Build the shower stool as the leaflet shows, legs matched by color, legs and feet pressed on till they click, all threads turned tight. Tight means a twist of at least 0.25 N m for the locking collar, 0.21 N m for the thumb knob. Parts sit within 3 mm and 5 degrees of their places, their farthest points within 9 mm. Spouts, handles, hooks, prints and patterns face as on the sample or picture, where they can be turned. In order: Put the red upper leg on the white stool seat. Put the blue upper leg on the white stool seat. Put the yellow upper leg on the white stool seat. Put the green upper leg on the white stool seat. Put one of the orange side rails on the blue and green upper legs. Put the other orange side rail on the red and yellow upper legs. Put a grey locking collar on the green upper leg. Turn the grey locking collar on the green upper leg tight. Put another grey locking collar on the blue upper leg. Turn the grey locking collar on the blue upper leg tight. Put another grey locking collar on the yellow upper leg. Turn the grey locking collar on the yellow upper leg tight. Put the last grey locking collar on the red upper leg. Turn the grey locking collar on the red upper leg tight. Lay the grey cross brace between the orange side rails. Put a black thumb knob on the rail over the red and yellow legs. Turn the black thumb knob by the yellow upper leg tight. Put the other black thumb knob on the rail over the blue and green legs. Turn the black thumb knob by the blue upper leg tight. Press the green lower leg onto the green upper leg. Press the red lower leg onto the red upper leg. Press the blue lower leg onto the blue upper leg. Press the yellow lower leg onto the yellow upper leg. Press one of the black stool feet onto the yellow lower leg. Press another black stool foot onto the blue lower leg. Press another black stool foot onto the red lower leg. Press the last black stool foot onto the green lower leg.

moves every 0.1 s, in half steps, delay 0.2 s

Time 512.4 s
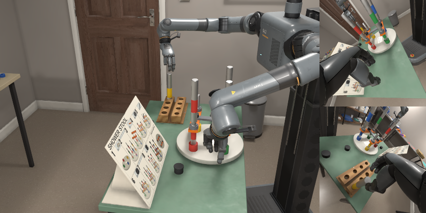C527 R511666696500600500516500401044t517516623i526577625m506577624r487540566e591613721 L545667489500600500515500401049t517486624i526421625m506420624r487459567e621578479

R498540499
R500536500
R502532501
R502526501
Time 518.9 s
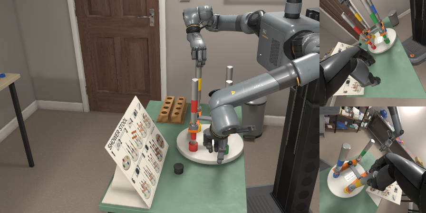C527 R543629611500600499516499401020t517529623i525564624m506566624r486543557e573607712 L545667489500600500515500401049t517486624i526421625m506420624r487459567e621578479

R500510500
R500510500
R500510500
R502512501
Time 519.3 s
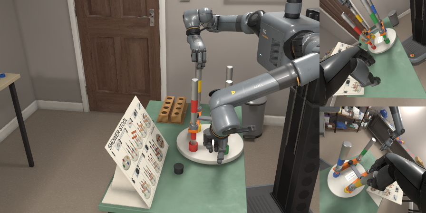C527 R543631611500600499516499401020t517529623i525564624m506566624r486543557e574608712 L545667489500600500515500401049t517486624i526421625m506420624r487459567e621578479

R502512501
R500510500
R500510500
R500510500
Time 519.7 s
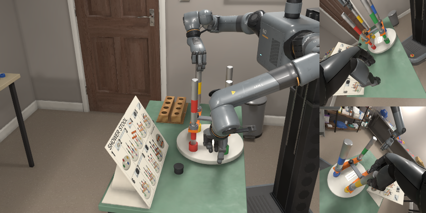C527 R543634611500600499516499401020t517529623i525564624m506566624r486543557e575609712 L545667489500600500515500401049t517486624i526421625m506420624r487459567e621578479

R500510500
R500506500
hold
R500500500
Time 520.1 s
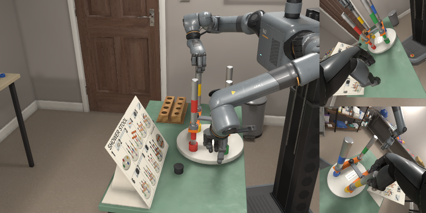C527 R543636611500600499516499401020t517529623i525564624m506566624r486543557e575610712 L545667489500600500515500401049t517486624i526421625m506420624r487459567e621578479

hold
hold
hold
hold
